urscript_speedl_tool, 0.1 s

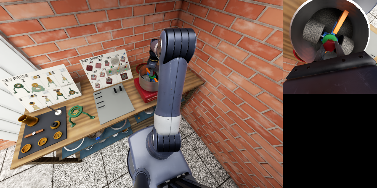R 90 523 587, -1 100 0, -34 0 -94, 33. Base. Camera 757, 0 81 58, 100 0 0

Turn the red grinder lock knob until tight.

speedl(in_tool([0.000, 0.000, 0.000, 0.02, 0.01, 2.03]), a=5)
rq_move(255)
set_base([0.000, 0.000, 0.00])
